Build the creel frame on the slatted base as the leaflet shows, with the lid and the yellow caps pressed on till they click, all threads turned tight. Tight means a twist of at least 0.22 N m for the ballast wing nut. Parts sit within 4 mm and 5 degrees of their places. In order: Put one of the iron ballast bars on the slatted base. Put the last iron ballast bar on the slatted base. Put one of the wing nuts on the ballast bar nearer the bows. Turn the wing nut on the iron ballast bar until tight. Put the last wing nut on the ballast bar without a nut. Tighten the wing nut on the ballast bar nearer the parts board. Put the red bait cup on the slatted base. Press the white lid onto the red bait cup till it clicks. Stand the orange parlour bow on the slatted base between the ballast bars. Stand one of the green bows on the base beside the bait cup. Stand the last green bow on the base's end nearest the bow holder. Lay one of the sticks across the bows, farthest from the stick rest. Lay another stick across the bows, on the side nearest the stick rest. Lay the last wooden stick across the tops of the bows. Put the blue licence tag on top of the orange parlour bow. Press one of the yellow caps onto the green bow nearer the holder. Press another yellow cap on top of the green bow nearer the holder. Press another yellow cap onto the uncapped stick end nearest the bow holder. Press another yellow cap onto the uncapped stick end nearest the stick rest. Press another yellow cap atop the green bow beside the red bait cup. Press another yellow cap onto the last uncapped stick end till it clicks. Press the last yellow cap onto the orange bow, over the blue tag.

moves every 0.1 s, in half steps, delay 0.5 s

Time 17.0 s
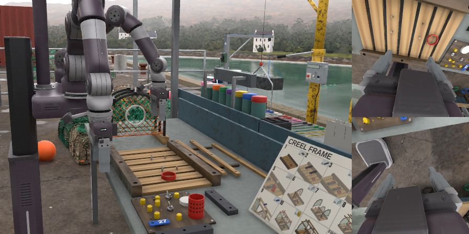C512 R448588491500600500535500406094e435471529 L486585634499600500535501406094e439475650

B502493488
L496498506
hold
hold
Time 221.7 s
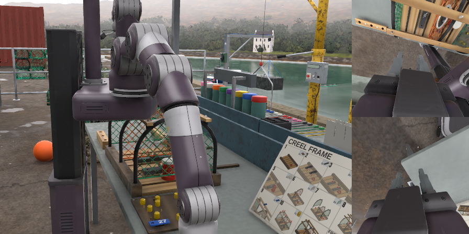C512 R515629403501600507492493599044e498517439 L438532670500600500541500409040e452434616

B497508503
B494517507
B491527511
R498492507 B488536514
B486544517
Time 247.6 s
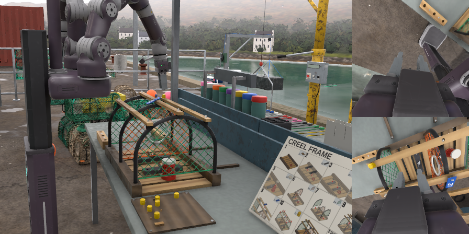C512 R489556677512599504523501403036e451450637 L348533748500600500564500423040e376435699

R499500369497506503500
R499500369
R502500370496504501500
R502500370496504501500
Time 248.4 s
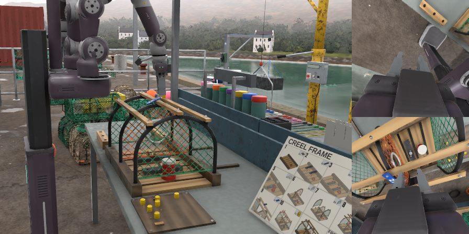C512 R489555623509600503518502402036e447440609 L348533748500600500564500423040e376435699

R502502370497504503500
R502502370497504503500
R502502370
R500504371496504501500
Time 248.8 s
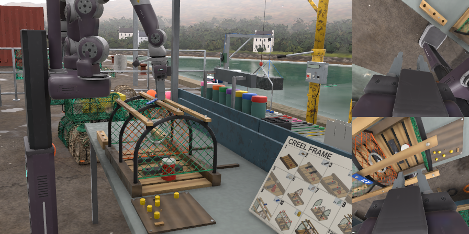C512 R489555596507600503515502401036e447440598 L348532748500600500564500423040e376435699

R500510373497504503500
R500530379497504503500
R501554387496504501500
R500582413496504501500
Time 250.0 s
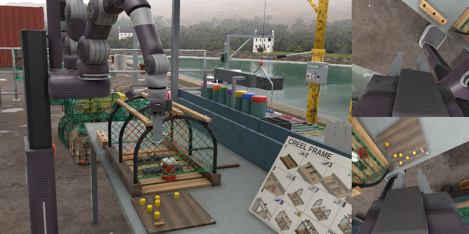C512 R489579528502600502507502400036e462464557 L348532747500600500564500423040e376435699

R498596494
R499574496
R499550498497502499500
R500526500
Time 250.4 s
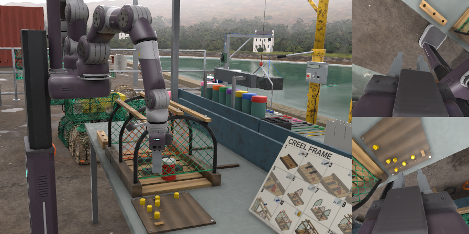C512 R489606526501600502504502400036e469486548 L348532747500600500564500423040e376435698

hold
hold
hold
hold
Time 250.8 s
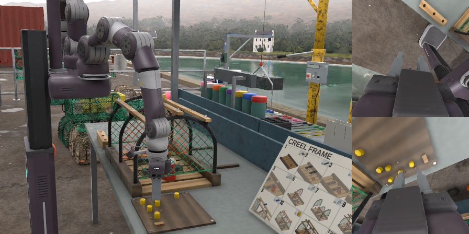C512 R489627524500600501502501400036e471505545 L348532747500600500564500423040e376435698

hold
R499498504
hold
hold
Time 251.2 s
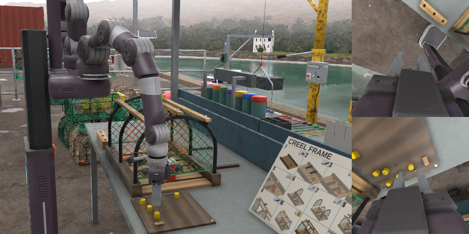C512 R489630524501600501501501400036e471509544 L348532747500600500564500423040e376435698

hold
R502518499499500503500
R503538497
R501546497
R501546497
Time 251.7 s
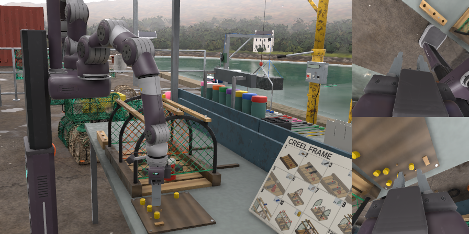C512 R489630525501600501501501400036e472509545 L348532747500600500564500423040e376435698

R500536500
R500522500
R500510500
R499504503499498498464
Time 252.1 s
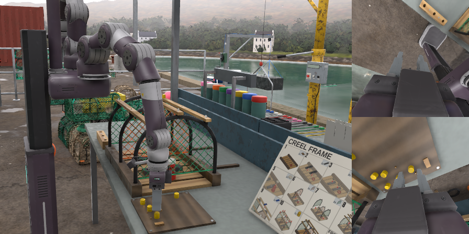C512 R490636524499600500501500400036e472513545 L348532747500600500564500423040e376435698

hold
hold
hold
hold
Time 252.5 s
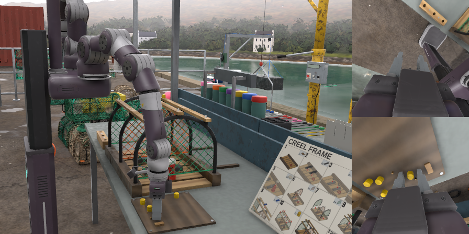C512 R490643524499600500501500400036e472521545 L348532747500600500564500423040e376435698

hold
R500478500
R500456500
R499428504
R498408507501502502500
R499390509
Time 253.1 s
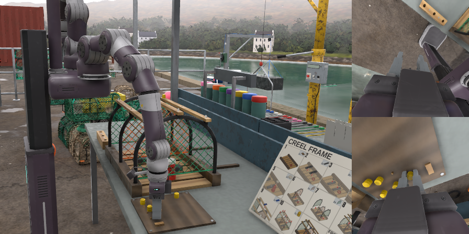C512 R490643524500600500502500400017e472522545 L348532747500600500564500423040e376435698

R499378511
R499374511
R498376511501502502500
R498376511
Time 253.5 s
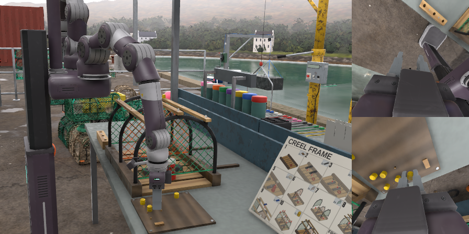C512 R490632524500600500502500400017e472513545 L348532747500600500564500423040e376435698

R498374511
R498374513503502501500
R499378515
R498378526
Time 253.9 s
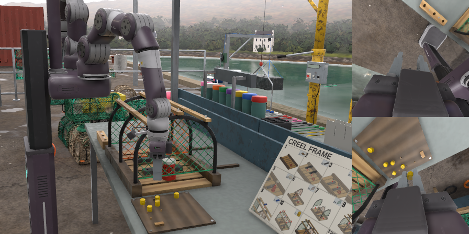C512 R490607526500600499501499400017e470489548 L348532747500600500564500423040e376435698

R494386542501502502500
R490404569
R485430596503502501500
R482458612
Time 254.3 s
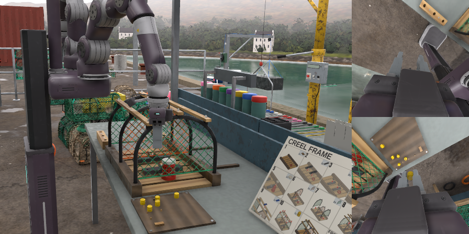C512 R489580528500600499499499400017e464467556 L348532747500600500564500423040e376435698

R481480621
R481494623503502501500
R479500624
R479500624
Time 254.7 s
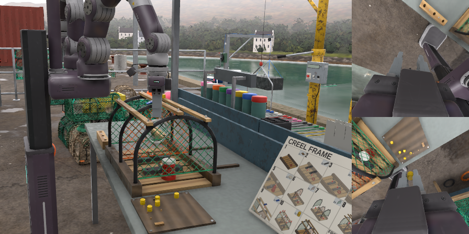C512 R488558540500600498498498400017e456450569 L348532747500600500564500423040e376435698

R480500625
R480500625503502501500e487484549 Le500502500
R479500624e489488546
R481500623e486494545
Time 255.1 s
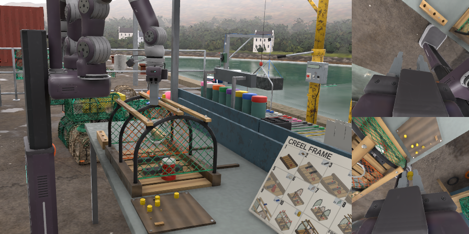C512 R484554565500600499497499400017e449442585 L348532748500600500564500423040e376435698

R479500624504502499500e488498544
R479500624
R479500624504502501500
R481500623
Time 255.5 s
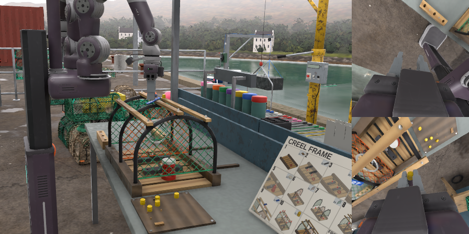C512 R479554591499600498496498400017e445438597 L348533748500600500564500423040e376435698

R482500625
R482500625503502501500
R480500625
R479500624
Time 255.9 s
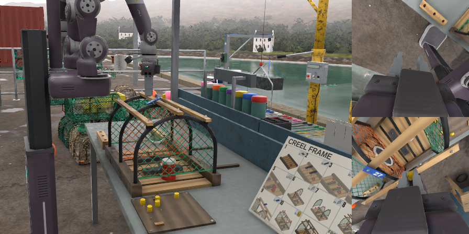C512 R475555618501600498495498400017e442437606 L348533748500600500564500423040e376435698

R479500624504502501500
R481500623
R481500623503502501500
R482500625
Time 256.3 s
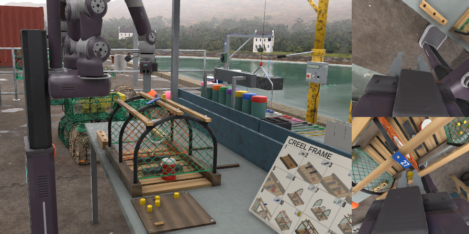C512 R471555644500600498493498400017e443439618 L348533748500600500564500423040e376435698

R481502623503502501500
R481502617
R482502606
R486514577
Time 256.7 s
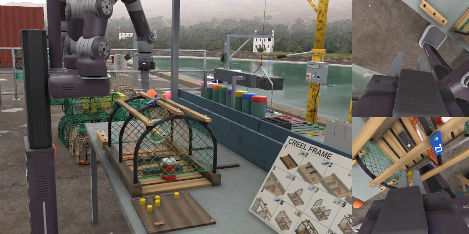C512 R467555670500600499492499400017e443443632 L348533748500600500564500423040e376435698

R492526545
R498524520
R500514506
hold
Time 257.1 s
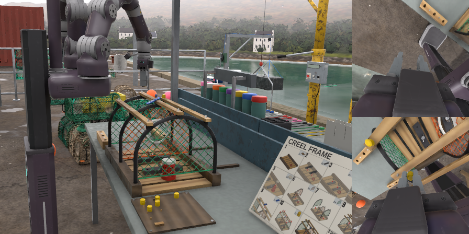C512 R463555696500600498491498400017e443451647 L348533748500600500564500423040e376435698

hold
hold
hold
hold
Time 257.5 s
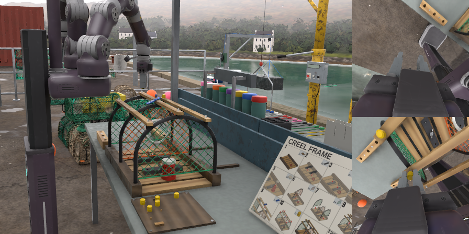C512 R461559705499600499491499400017e443457655 L348533748500600500564500423040e376435698

R500500494
hold
R501498496
hold
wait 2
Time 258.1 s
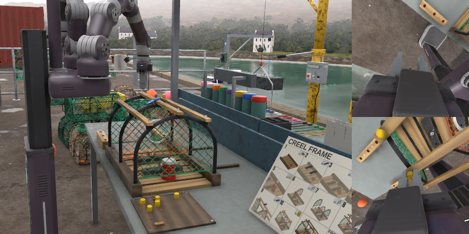C512 R461560705500600499491499400017e443458655 L348533748500600500564500423040e376435698

R496502499
R492502501502502499500
R492504501
R495508498
R499510496
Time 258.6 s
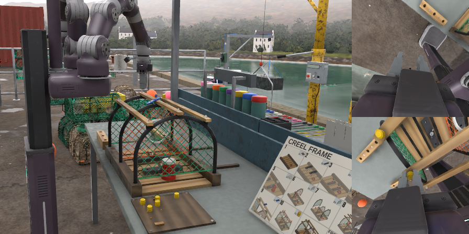C512 R461560704500600499491499400017e443458655 L348533748500600500564500423040e376435698

R501510497
R501510497
R501506497
hold
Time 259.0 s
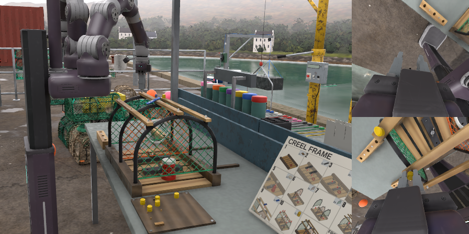C512 R460561705500600500490500400017e442458655 L348533748500600500564500423040e376435698

hold
R499506498
R499512498499498498500
R499516498
